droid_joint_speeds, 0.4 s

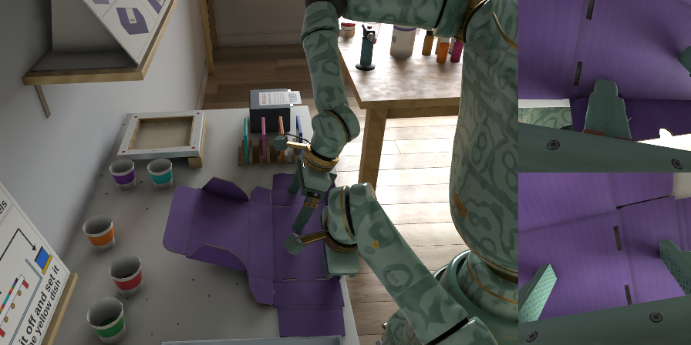R joints 109 17 -127 113 79 -70 127, 469 -73 817, 35 0 -94, 0 -100 0, 110. L joints 42 33 -47 119 91 -110 97, 423 91 824, 8 -37 -92, 0 -93 37, 0. Torso joints 272. Base. Camera 537 652 1456, 1 -80 -60, -100 2 -4

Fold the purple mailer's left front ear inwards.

[0.00, 0.00, 0.00, 0.00, 0.00, 0.00, 0.00, 0.00, 0.05, -0.01, 0.01, 0.03, 0.09, -0.09, 0.09, 1.00, 0.001, 0.000, 0.000, 0.000]
